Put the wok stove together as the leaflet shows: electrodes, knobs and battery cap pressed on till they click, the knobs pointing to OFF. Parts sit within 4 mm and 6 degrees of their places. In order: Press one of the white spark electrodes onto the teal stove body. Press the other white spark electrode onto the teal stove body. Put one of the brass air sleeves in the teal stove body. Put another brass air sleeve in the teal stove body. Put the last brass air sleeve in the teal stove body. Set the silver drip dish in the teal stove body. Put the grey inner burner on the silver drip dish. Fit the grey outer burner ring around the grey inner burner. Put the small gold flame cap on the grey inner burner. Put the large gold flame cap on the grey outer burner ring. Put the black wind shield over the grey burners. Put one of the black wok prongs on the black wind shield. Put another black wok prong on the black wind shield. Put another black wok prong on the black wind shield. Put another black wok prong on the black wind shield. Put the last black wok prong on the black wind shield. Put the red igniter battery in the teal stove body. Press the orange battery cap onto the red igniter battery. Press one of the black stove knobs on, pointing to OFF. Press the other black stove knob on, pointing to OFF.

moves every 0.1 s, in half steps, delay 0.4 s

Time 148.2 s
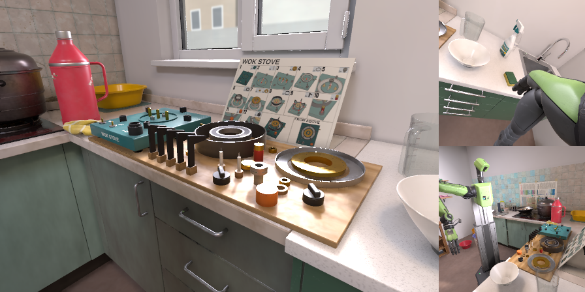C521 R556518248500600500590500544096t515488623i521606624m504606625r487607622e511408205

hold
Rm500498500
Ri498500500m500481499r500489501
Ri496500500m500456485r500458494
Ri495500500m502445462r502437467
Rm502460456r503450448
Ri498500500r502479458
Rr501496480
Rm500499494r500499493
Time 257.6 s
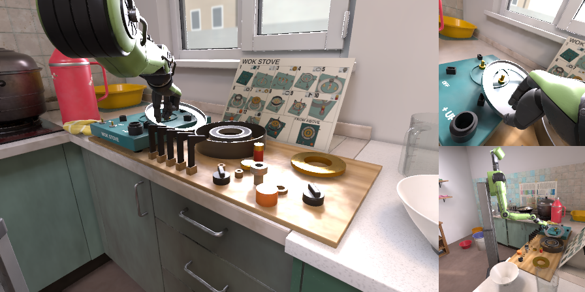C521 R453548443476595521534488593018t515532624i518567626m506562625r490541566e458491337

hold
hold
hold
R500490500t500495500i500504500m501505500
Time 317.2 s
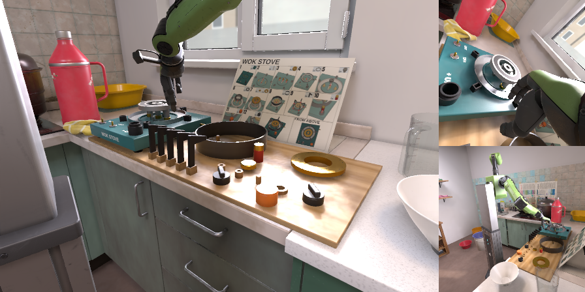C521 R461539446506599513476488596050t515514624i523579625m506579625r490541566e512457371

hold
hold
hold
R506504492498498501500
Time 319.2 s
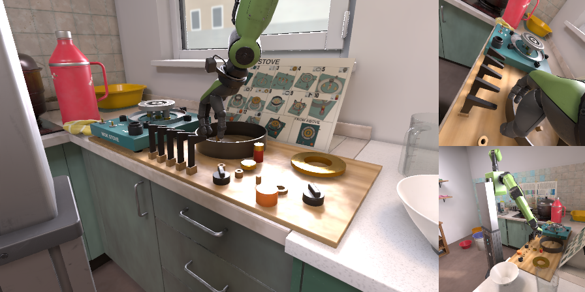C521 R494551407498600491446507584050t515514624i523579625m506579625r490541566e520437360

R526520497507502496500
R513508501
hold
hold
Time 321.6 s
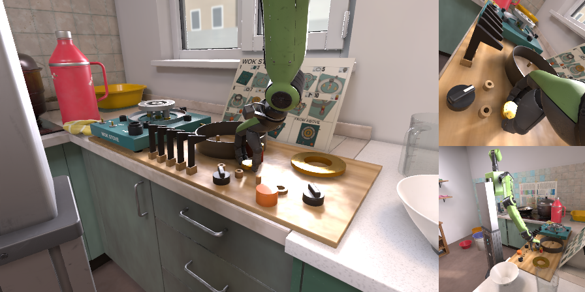C521 R514568397501600501458500591034t515522624i524570625m507571626r490541561e510456348

R501478502500488500500
R499462502501480502500r500501498
R487446514497478505500
R466434535491482511500t501514497i499493498m500493497
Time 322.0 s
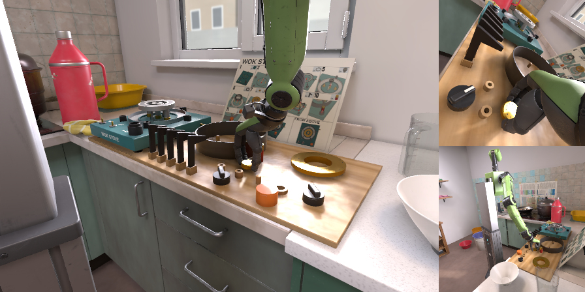C521 R514567397501600501457500590034t515521624i524570626m506571626r490541558e510455348

R444440553487492512500t501516496i499492498
R429456566488508510500t502518496m500492497
R425472573493520504500r499501500
R426482575499524502500
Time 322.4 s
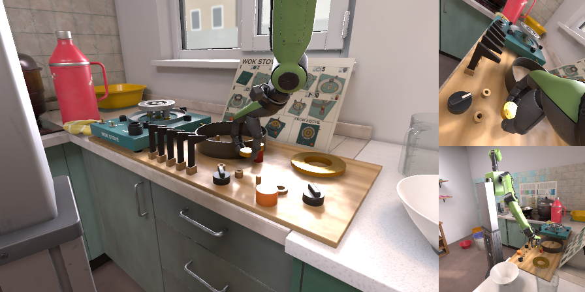C521 R512558400498600499445500583034t515521624i524570626m506570625r490543556e515448351

R426488577506528500500t501517496i499492498
R427492579512530497500
R427492581515530494500
R429490580516530491500
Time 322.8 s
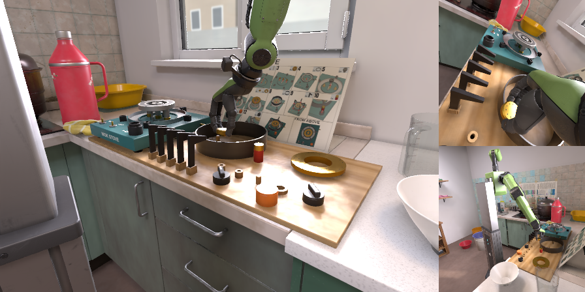C521 R497550414492599492451504587033t515522624i523569625m506570625r490543556e519438362

R430486582516530491500
R430482582514528492500
R430478582512528492500
R429474580509528493500
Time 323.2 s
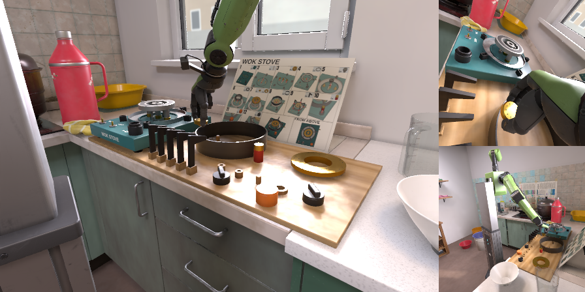C521 R481547432494600502472497596033t515522624i523569625m506570625r489543556e516444365

R430470582505526496500
R432466582501526498500
R437468584498526499500
R440474588494524502500
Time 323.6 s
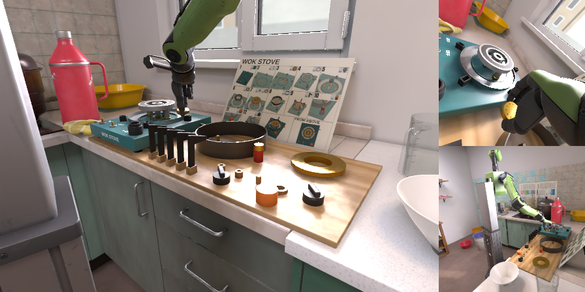C521 R466543450502599511493489599033t515522624i523569625m506570625r489543556e506460366

R444486589491522505500
R451500583489520505500
R462508565489516505500
R477510542493510504500
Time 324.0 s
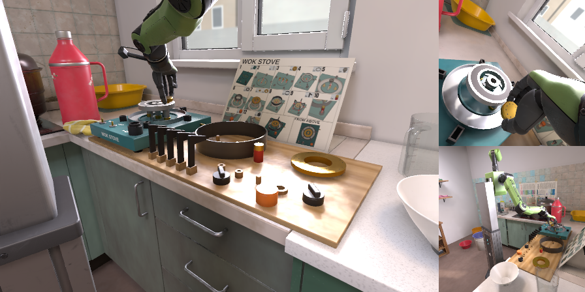C521 R451537468505599510512489599033t515522624i523569625m506570625r489543556e487474375

R491506519497504503500
R499500504
hold
hold
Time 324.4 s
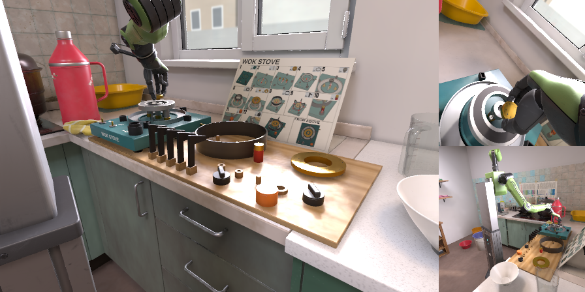C521 R441538483502600501526498596033t515522624i523569625m506570625r489543556e466478390

hold
hold
hold
R500500500
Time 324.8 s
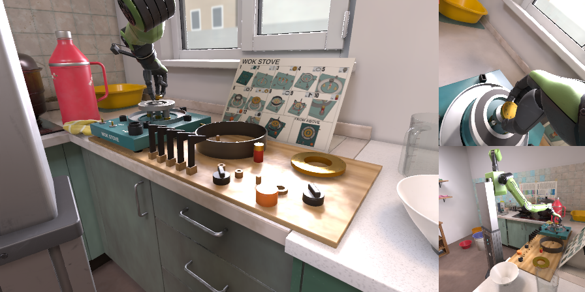C521 R441538485502600500527499596033t515522624i523569625m506570625r489543556e462478393

hold
hold
R498498501
R497502503
R497504503
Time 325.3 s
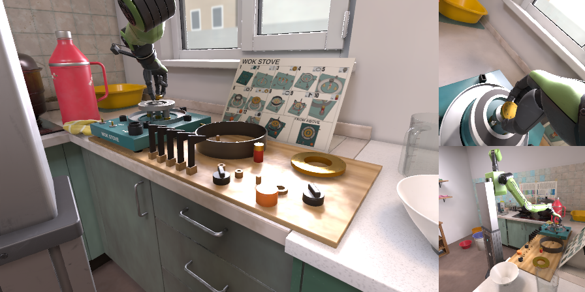C521 R441538485502600501527499596033t515522624i523569625m506570625r489543556e462478393

R496506501500498500500
R496508501
R498508501
R500508500500500500500
R500508500
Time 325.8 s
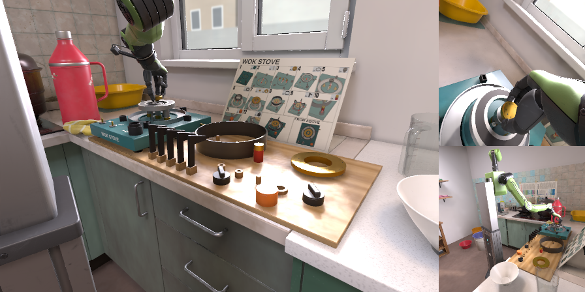C521 R440539485501600500527499596033t515522624i523569625m506570625r489543556e461478393

R499510498500500500500
R500510500
R502510499500500500500
hold
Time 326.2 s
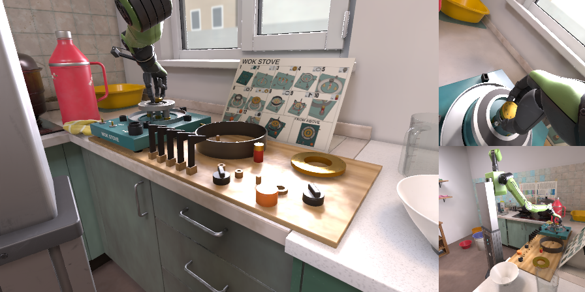C521 R440541486501600500526500597033t515522624i523569625m506570625r489543556e460478394

hold
hold
R500502500t500509498i500496499m500496499
R498500501t500499500i500499500m500499500
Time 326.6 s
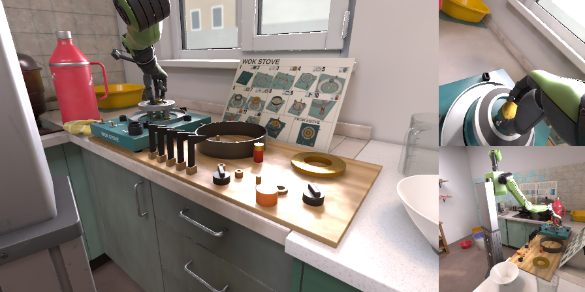C521 R440543486501600500525500597033t515522624i523569625m506570625r489543556e460478394

R498498501t500499500i500502500m500501500
Rt500498500i500503500m500503500
Rt500497500i500504500m500504500
R500498500t500496500i500505500m500505500r500499502
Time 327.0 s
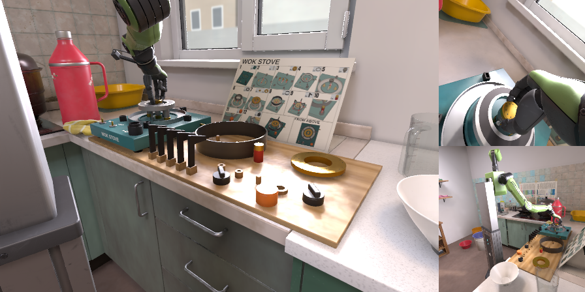C521 R439543486501600500525500597034t514521624i524569625m506570625r489543556e460478394

R500490500500502500500t501498500i500504500r500499505
R502482499500504500500t501500500
R514470492504504499500r500499505
R532464482507502496500t500501500r501499505
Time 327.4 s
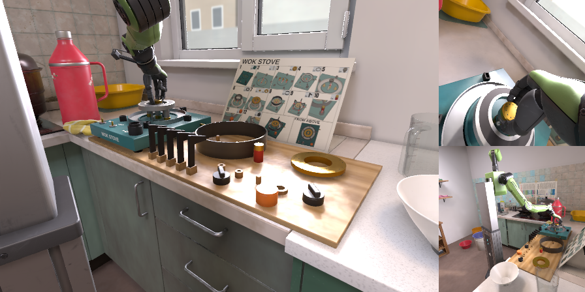C521 R439543486501600500525500597041t514518624i524573625m506574625r489543556e460478394

R557478465510496493500r501499504
R577500449512492492500r500499503
R580516444511492495500
R571520451508492498500r500499501
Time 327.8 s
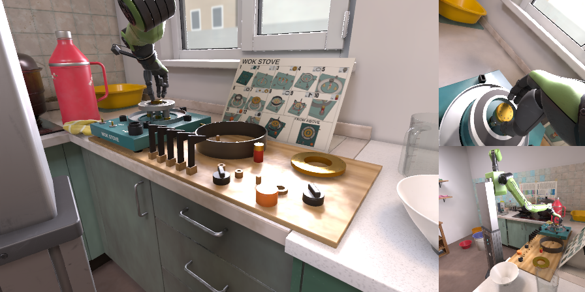C521 R442538485502600502528498596045t515517624i524576625m506577625r489542562e462478393

R548518465504492499500
R527512478502494499500
R512506490
R503502497
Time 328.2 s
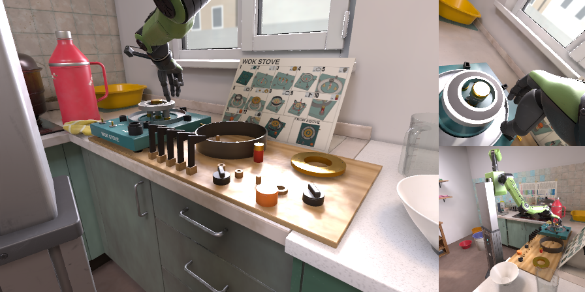C521 R456537476506599510523489597044t515517624i524576625m506577625r490541566e480475382

hold
hold
B500500499
B500500492
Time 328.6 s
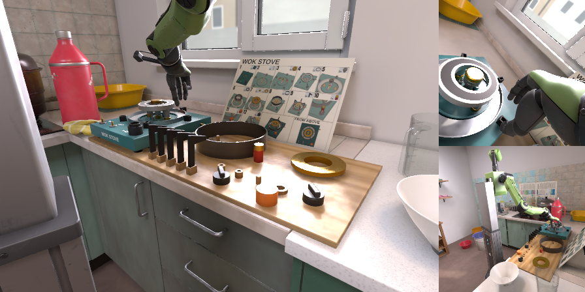C521 R463540471506599512519487597044t515517624i524576625m506577625r490540566e489472378

B500500478
R501500498 B500500463
R503500497 B500500450
R504500499 B500500440
R504500499 B500500432
B500500429
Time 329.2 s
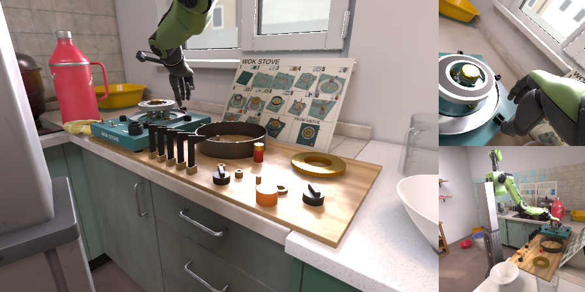C521 R466540470506599512521487597044t515517624i524576625m506577625r490540566e490472376

B500500430
B500500434
B500500441
B500500452
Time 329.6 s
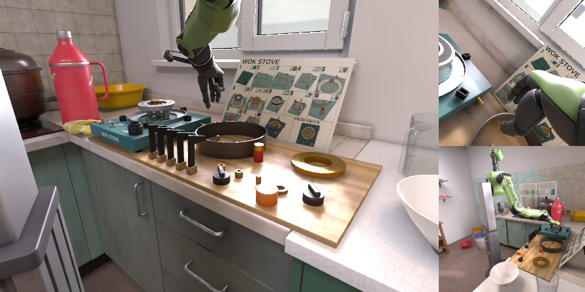C521 R495540457508599511539487591044t515517624i524576625m506577625r490540566e500472361

B500500465
R497498503 B500500480
hold
R497500503
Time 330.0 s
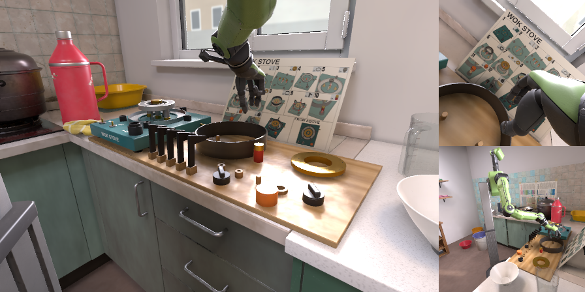C521 R522540438510599509556487582044t515517624i524576625m506577625r490540566e508472343

hold
hold
hold
R504504491500498500500
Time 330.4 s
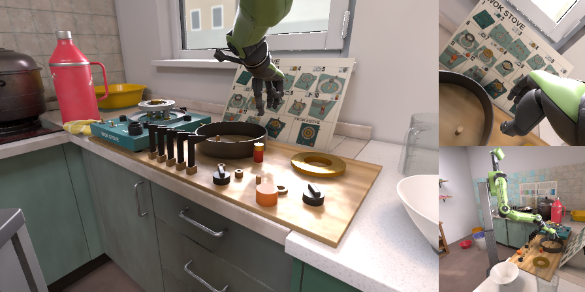C521 R530540430511599508562487577044t515517624i524576625m506577625r490540566e510472336

R509510479
R516518462500494500500
R526528445500490500500
R532534431501488502500
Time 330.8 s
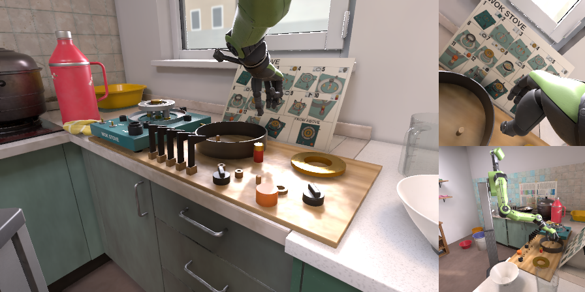C521 R530540431511599508562487578044t515517624i524576625m506577625r490540566e510472337

R538536421499488504500
R539536416499488504500
R539536418497486505500
R537536419497486505500
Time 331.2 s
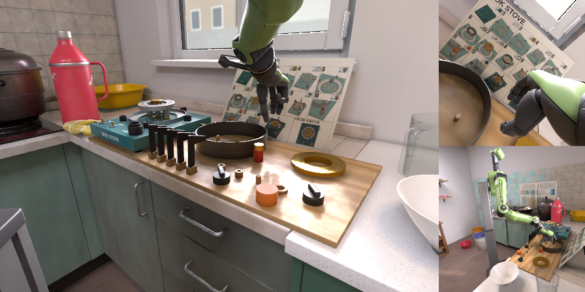C521 R533544423511599509558487580044t515517624i524576625m506577625r490540566e513469331

R535536419497488505500
R533536426497490503500
R529534440499492502500
R518526460
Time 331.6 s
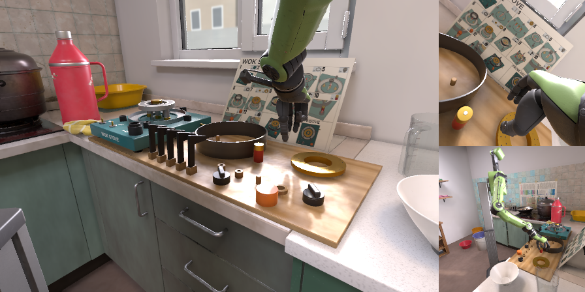C521 R541551407507599509551489585044t515517624i524576625m506577625r490540566e518462322

R510518476500498500500
R504508491
hold
hold
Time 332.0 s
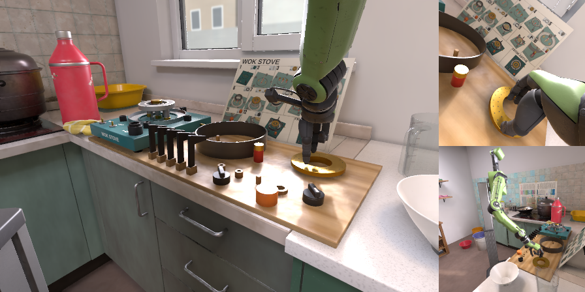C521 R549560389503600508543491590044t515517624i524576625m506577625r490540566e519461318

R504512499499504498500
R506522500499508498500t500504500i500496500m500496500
R504526501500508500500t500505500i500495500
R502522501500506500500t500505500i500495500m500496500
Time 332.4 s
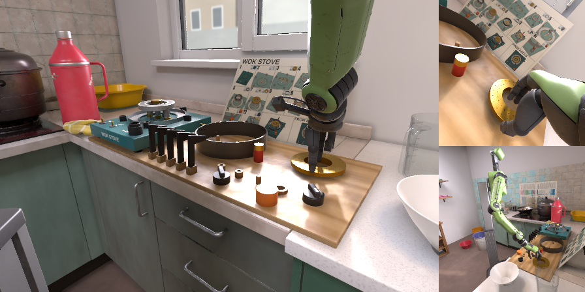C521 R550562386503600508542491590044t515517624i524576625m506577625r490540566e517462318

R500514500t500504500i500495500m500496500
Rt500504500i500495500m500496500
Rt500504500i500501500m500496500
Rt500504500i500501500m500501500
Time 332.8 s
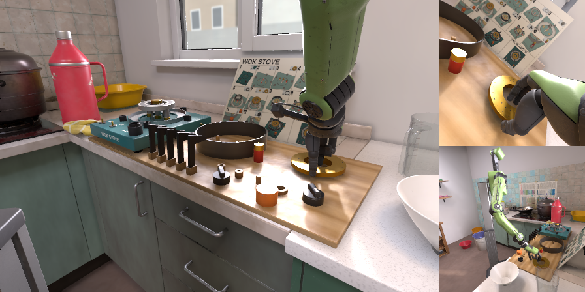C521 R551566386504600508546491588038t515520624i524573625m506574625r490540566e515466320

Rt500504500m500501500
Rt500507498i499495499m500496499
Rt501516495i499489498m499489497r500500497
Rt502525491i498485496m499485495
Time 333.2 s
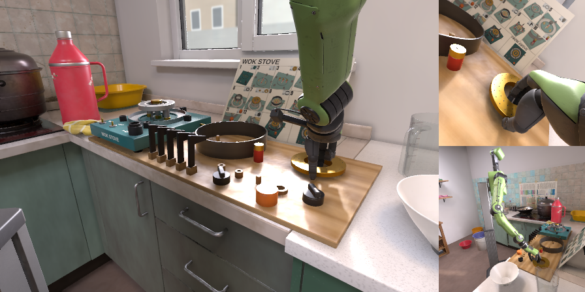C521 R551568386504600508547491588031t515524624i524570626m506570625r490540566e513467321

Rt503527491i499485496m499485495r500500497
R500496500t503528490i499485496r500500497
R500490500500498500500t503529489m500485494r500500497
R499482502502496501500i498485495r500500497
R493470512502490499500t503533486i498482494m499483493r500501497
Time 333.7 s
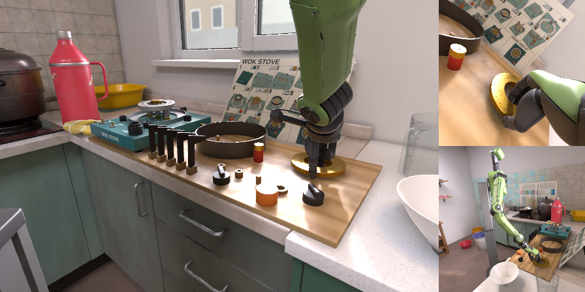C521 R551568386504600508547491588026t515527624i523569625m506569625r490540564e513467321

R487458527504484499500t504536484i498480493m498481491
R466450549506484498500m498481492r500501498
R449450569506486498500r500501498
R436452576505490496500
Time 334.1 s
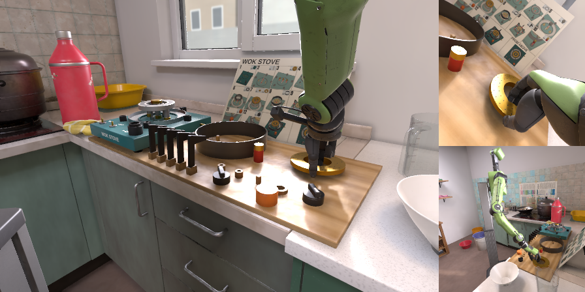C521 R551566386504600508546491588025t515528624i524568625m507569625r490540560e514466320

R430456576505492496500
R427458573507494496500r500501499
R424460569507494496500
R421462566507494496500
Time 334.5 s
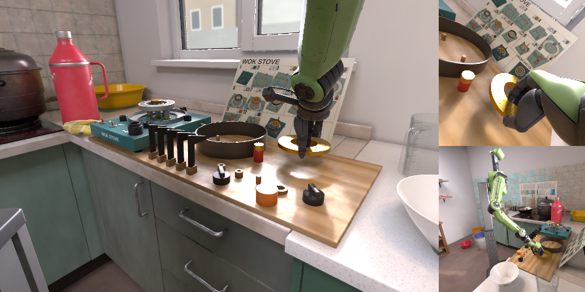C521 R544557396504599511536488593025t515528624i524568625m506569625r490542557e519460318

R416466563505494496500
R412472562505494496500
R409476561503492497500
R409480559503492495500
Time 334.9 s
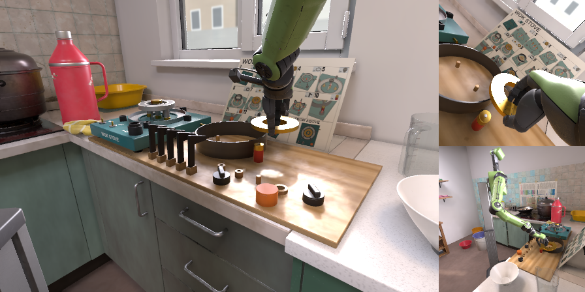C521 R531549409506599514531485594025t515528624i524568625m506569625r490542556e518462320

R409482559501490498500
R409484559499490498500
R411484561500490500500
R411482561500490500500
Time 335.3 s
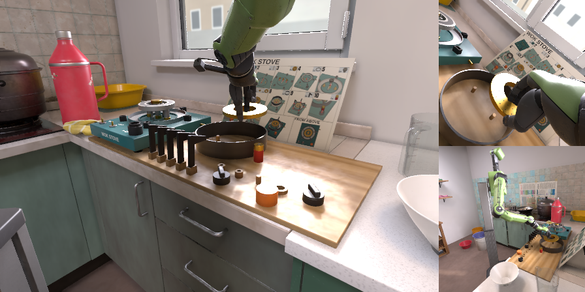C521 R509542425508598518526481595025t515528624i524568625m506569625r490543556e508473324

R413478560498488501500
R414474562496488501500
R416472563497488503500
R416470563497488503500
